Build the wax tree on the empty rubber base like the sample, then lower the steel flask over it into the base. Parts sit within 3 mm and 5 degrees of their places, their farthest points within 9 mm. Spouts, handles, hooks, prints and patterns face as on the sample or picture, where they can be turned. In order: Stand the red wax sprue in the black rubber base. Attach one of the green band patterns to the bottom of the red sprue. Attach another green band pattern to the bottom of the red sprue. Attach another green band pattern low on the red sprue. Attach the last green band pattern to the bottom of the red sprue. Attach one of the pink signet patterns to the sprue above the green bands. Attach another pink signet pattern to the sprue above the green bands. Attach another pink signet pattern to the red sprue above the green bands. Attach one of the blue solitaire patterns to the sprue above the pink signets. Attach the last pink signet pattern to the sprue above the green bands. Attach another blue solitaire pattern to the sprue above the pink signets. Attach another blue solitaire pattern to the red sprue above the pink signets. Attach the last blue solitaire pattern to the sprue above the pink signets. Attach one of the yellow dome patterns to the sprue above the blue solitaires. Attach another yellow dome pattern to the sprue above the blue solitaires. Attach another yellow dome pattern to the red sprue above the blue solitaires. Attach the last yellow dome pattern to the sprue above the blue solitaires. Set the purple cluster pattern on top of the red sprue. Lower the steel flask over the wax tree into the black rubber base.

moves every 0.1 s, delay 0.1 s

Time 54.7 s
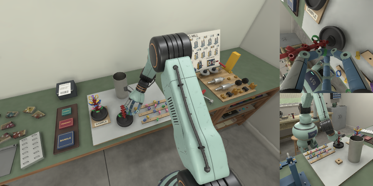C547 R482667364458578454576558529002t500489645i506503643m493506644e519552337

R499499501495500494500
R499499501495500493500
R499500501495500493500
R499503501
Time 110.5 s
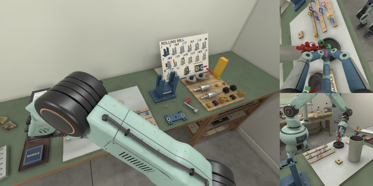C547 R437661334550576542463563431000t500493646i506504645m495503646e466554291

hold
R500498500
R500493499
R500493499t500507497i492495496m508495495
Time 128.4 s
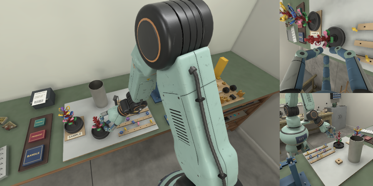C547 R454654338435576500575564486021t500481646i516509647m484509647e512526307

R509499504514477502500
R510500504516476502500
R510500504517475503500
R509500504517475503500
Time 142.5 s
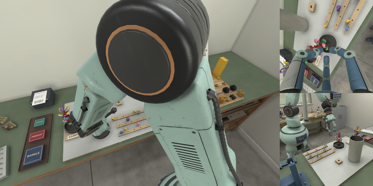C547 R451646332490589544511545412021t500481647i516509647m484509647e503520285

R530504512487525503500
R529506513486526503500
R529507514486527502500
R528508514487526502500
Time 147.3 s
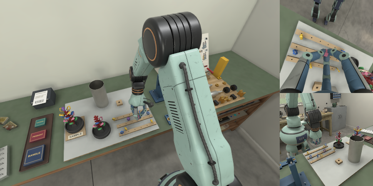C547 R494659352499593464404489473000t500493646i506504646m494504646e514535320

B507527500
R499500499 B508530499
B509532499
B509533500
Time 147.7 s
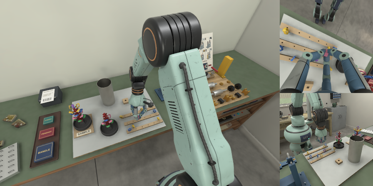C547 R494659352499593464404489473000t500493646i506504646m494504646e516535321

B509531500
B508528500
B506524500
B504518500
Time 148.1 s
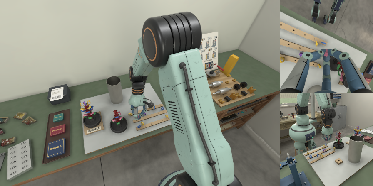C547 R495659352499593464404489473000t500493646i506504646m494504646e515535320

B503510500
hold
R502500501500500500500
hold
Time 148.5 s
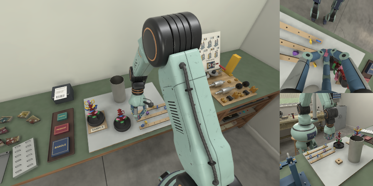C547 R495659352499593464404489473000t500493646i506504646m494504646e514535320

hold
R499500500
hold
hold
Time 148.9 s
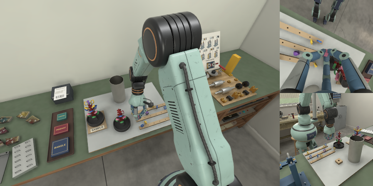C547 R494659352499593465404489473000t500493646i506504646m494504646e514535320

hold
R496491504500502497500
R491481509501504492500
R484474515501508486500
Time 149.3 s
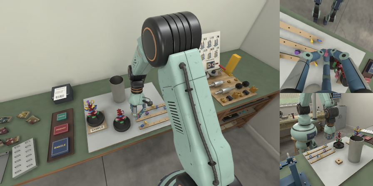C547 R493657353502594465404492475000t500493646i506504646m494504646e514535320

R477472519501512481500
R471474520502515478500
R467479519502517477500
R463487516502519476500
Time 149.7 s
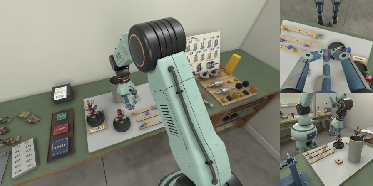C547 R483645361521591465402521494000t500493646i506504646m494504646e507537320

R461496512501520477500
R460507505500522479500
R462518498499522481500
R469527492498520484500
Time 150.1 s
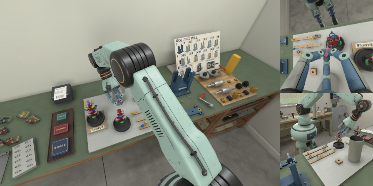C547 R467644364538582456417551523000t500493646i506504646m494504646e493555327

R480531488498516489500
R492527488498510494500
R501518491499505498500
R503510495
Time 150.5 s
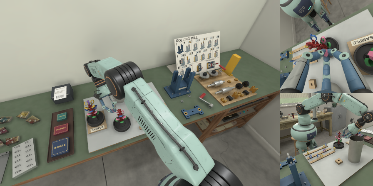C547 R460654360540575447431563536000t500493646i506504646m494504646e485573331

hold
R500500500500500500500
hold
R500501500
R501503500500499500500
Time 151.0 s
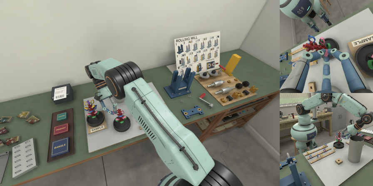C547 R461657359539574446432563537000t500493646i506504646m494504646e485573331

R503505499501499499500
R504505498
R504504498
R503505498
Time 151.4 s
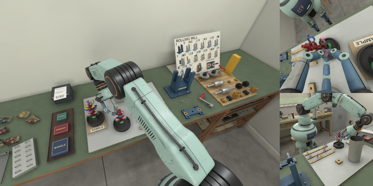C547 R462659358541574447432563537000t500493646i506504646m494504646e485573331

R502505499501500501500
R502505499
R502505499
R502506499501500501500
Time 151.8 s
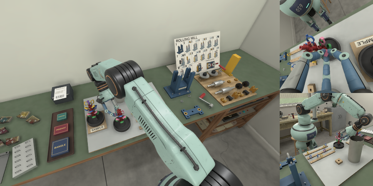C547 R463660358540575448432563538000t500492647i506504646m494504646e486572331

R503507498
R503508498
R502507499
R501503500
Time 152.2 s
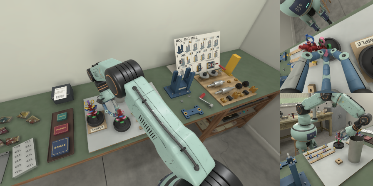C547 R463660358540576448432562538000t500492646i506504646m494503646e486571331

R501499500
R501498500
hold
hold
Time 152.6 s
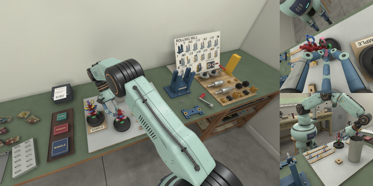C547 R464660357540576448431562538000t500493646i506504646m494504646e486570330

hold
Rt500507496i490494494m509494494
R499499500t500502498i496497497m504497497
Rt500497500i502501500m497501500
Rt500495500i505502500m495502500
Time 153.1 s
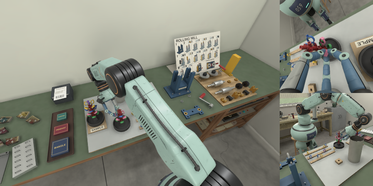C547 R463660358539576448431562538000t500492646i506504647m494504646e486570330

Ri504502500
Rt500497500
Rt500496500i503502500m497502500
R499500501t500496500
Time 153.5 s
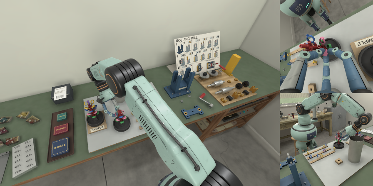C547 R463660358539576448431562538008t500488646i510506647m490506646e486570330

R498499501t500494500i503502500m497502500
R498497501t500495501
R498496501t500494501i504502500m496502501
R497494501t500495501
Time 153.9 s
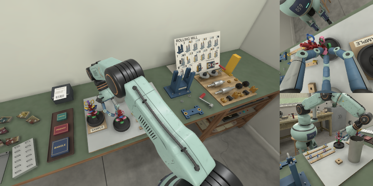C547 R463659358539576448431562538016t500482646i513508646m487508646e486571330

R496493502
R495492503
R497491507502502499500t500501500
R503489513506506498500t500503499
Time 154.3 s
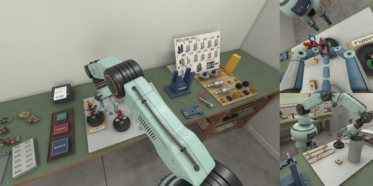C547 R461656359539576448431562539023t500478647i516509646m484509647e486571330

R515490520511510496500t500504499
R530494525516515494500
R541497525519519493500
R547499523521521493500
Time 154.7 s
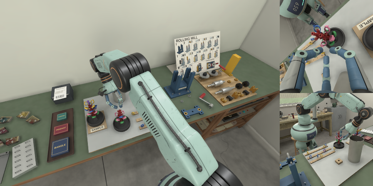C547 R470652369536583457445556562021t500481646i516509646m484509647e491565331

R550501520521522494500
R551503517520522495500
R551504514519522496500
R551505512519522497500
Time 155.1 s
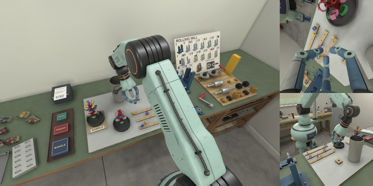C547 R491653378531591472475536590021t500482646i516509646m484509647e503551330

R553507509519523498500
R553508506518523499500
R553509504517522500500
R553511501516522501500
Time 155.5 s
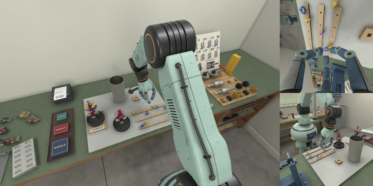C547 R514657382525596488509510599021t500482646i516509646m484509647e515541327

R549513499515520502500
R542514498513518502500
R532515497509514501500
R519514497506508501500
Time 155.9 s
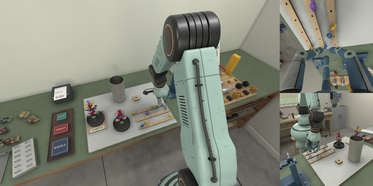C547 R534663382520598501538491592021t500482646i516509646m484509647e526535325

R510511498503504500500
R504505500501501500500
hold
hold
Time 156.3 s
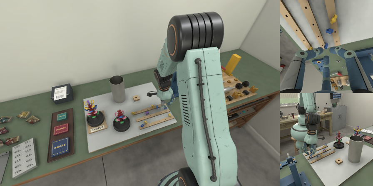C547 R538666382519598504543488590021t500482646i516509646m484509647e529536326

hold
R500507502500499499500
R501513503
R501515503500499499500
R501513501
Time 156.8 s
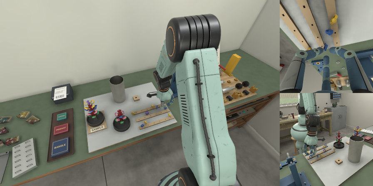C547 R539669382520598504542488590021t500482646i516509646m484509647e528538328

R501511499
R501508499t500504500i496498500m505497500
R501506500
R501505500t500504500i496498500
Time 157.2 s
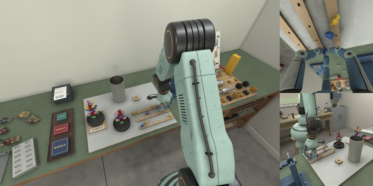C547 R539674382521598504541488590020t500482646i515509646m485509647e528541330

Rt500504500i496497500m505497499
Rt500504500i496497500m505497499
Rt500504500i496497500m505497500
R500499500t500504500i495497500m504498500
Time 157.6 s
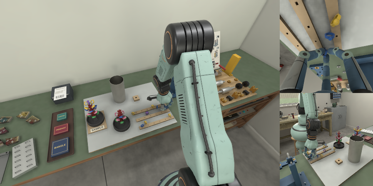C547 R539675382521598504541488590009t500487646i511507647m490506647e528542331

R500496500t500504500i495498500m504498500
R500492500t500502500i495497500
R500488500t500502499i496498498m504498498
R500486500t500505497i493495495m508495495
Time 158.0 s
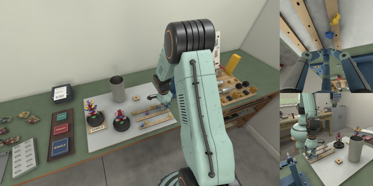C547 R539674382521598504541488590001t500491647i508505648m493504647e528541330

R499485500t500508495i489494492m512493492
R499487499i489494492
R500492500t500509496i489494493m512493493
Rt500508496
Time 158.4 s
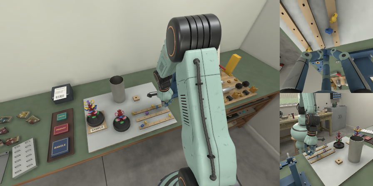C547 R539668382521598504541488590000t500491646i506503647m495503647e528537327

hold
hold
R495492498499502502500
R489483495498504505500
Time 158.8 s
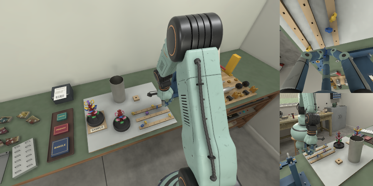C547 R539667382521598504541488590000t500492646i506503646m495503647e528537326

R479478491496508509500
R470478487494512513500
R464479485492515515500
R461482484490516516500
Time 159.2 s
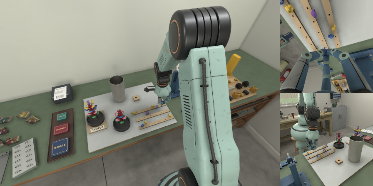C547 R530658378508600497552498585000t500492646i506503646m495503647e528532321

R459485483489516516500
R458487483488516516500
R457489483487516515500
R457491483486516514500
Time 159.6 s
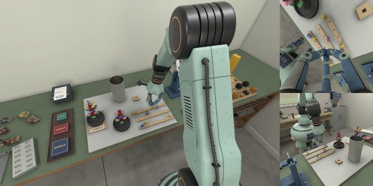C547 R512651371484597483568524569000t500492646i506503646m495503647e528530319

R457495483486515514500
R457497483486514513500
R462500484487511511500
R468503486489508508500
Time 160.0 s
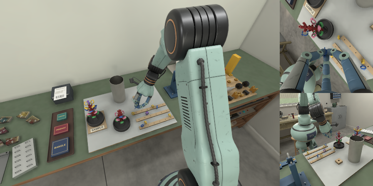C547 R495648364463588472574547549000t500492646i506503646m495503647e525532320

R476506490492506505500
R484507494496503503500
R492505496498501502500
hold
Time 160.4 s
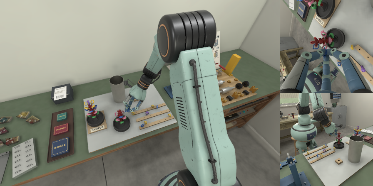C547 R481650358451580465573560533000t500492646i506503646m495503647e522535323

hold
hold
R497502500500501500500
R494504499
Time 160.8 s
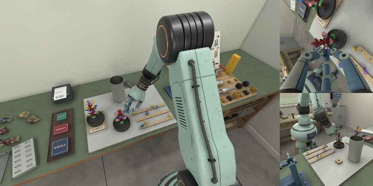C547 R481650358450579464573561532000t500492646i506503646m495503647e522535324

R494504498
R495504499
R496504500500501500500
R498505500500502500500
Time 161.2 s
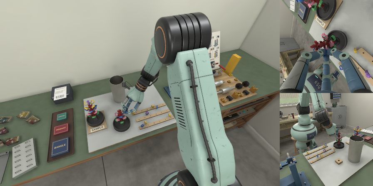C547 R478652357450579464573561531000t500492646i506503646m495503647e521536324

R499506499
R498508499499501499500
R497509499499501499500
R497510499499502499500
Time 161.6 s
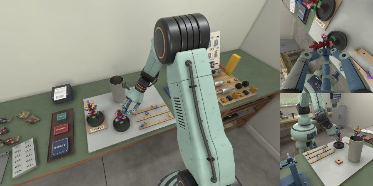C547 R478653357449578465573561530000t500490646i506503646m495503647e520537325

hold
R498507500
R498503500
R499499500
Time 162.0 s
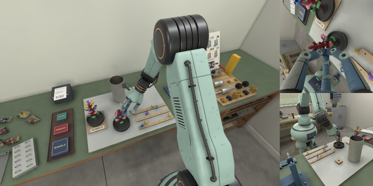C547 R477654357448578465573562528000t500490646i507502646m495502646e520537326

R499498499
hold
hold
hold
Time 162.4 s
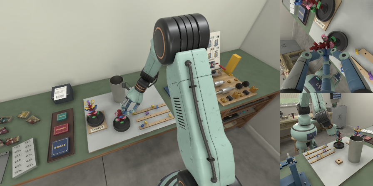C547 R477653357449578465574561528000t500491646i506503646m495502647e521537324

Rt500507497i490495494m510495494
Rt500503499i496499497m503499497
R501499501t500498500i502502499m496503499
Rt500496500i505503500m494504500
R500500500t500495500
Rm496502501
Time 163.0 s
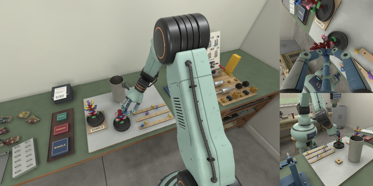C547 R477653357449578465574561528005t500489646i509505646m491505646e521536324

R500500500t500497500i503502500m497502500
R501500500
R502499501t500497500i503502500m497501500
R502498501
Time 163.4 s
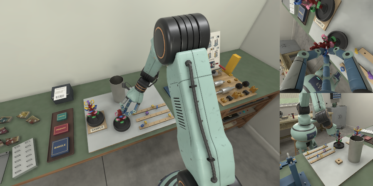C547 R478653357449578465574561528013t500485646i512507646m488507646e521536324

R502496501t500497500i503502500m496502500
R503494501
R505493501m498501500
R507492502
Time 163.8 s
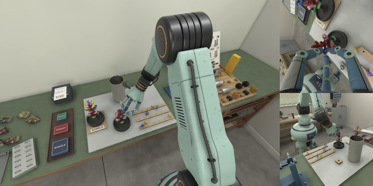C547 R479651358449578465574561528020t500482646i515509646m484509646e522536324

R508492500499502498500
R508495494497507494500
R508498489494512490500
R507502486493516487500
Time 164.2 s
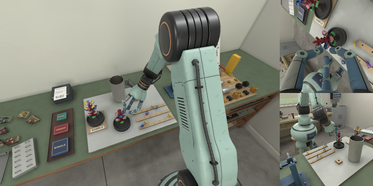C547 R482648356451580466580557520020t500482646i516509646m484509646e523533321

R508505485492520485500
R509507485491523484500
R509508486492525484500
R509510488493525484500
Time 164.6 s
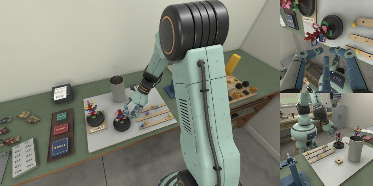C547 R486650351458586470591541491020t500482646i516509646m484509646e523529316

R510510490493526483500
R511510493494526484500
R512511495495526485500
R513512496496527485500
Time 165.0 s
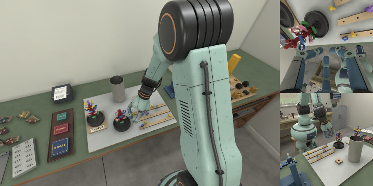C547 R491655346470592476585514449020t500482646i516509646m484509646e522526312

R513512498496527485500
R513513500497526486500
R512513502498524488500
R511512504499521490500
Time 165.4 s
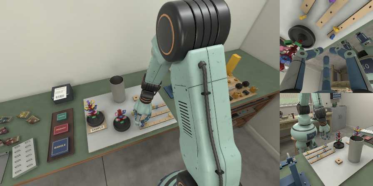C547 R497661346481596481559496419020t500482646i516509646m484509646e521527313

R511512505500517491500
R509513504500513493500
R505510503500509496500
hold
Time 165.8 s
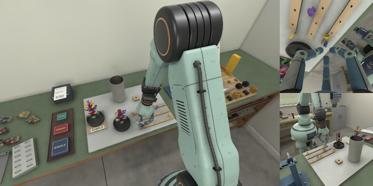C547 R502666348487598484537490408020t500482646i516509646m484509646e520529315

hold
hold
R501507499499498499500
R501513499498497499500
